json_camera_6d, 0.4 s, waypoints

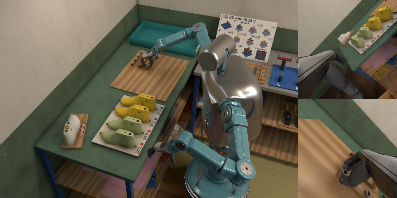R -11 -248 2352, 3 74 67, -92 -24 30, 29, tips 15 24 125, 24 68 126, 7 69 125. L 66 287 1536, 3 74 68, 91 26 -32, 96, tips 15 12 123, 21 -106 124, 4 -106 125. Base. Camera 2246, -3 -74 -67
{"right": {"position": [-0.011, -0.248, 2.352], "rotation": [-0.384, 0.627, -0.678, -0.923, -0.239, 0.301], "gripper": 0.029, "thumb": [0.015, 0.024, 0.125], "index": [0.024, 0.068, 0.126], "middle": [0.007, 0.069, 0.125]}, "left": {"position": [0.066, 0.287, 1.536], "rotation": [0.414, -0.624, 0.662, 0.910, 0.261, -0.323], "gripper": 0.096, "thumb": [0.015, 0.012, 0.123], "index": [0.021, -0.106, 0.124], "middle": [0.004, -0.106, 0.125]}, "base": [0.000, 0.000, 0.000]}

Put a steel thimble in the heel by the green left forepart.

{"right": {"position": [-0.011, -0.248, 2.352], "rotation": [-0.384, 0.626, -0.678, -0.923, -0.240, 0.302], "gripper": 0.017, "thumb": [0.015, 0.030, 0.125], "index": [0.024, 0.062, 0.126], "middle": [0.007, 0.062, 0.126]}, "left": {"position": [0.066, 0.287, 1.536], "rotation": [0.414, -0.624, 0.663, 0.910, 0.263, -0.321], "gripper": 0.096, "thumb": [0.015, 0.012, 0.123], "index": [0.021, -0.106, 0.124], "middle": [0.004, -0.106, 0.125]}, "base": [0.000, 0.000, 0.000]}
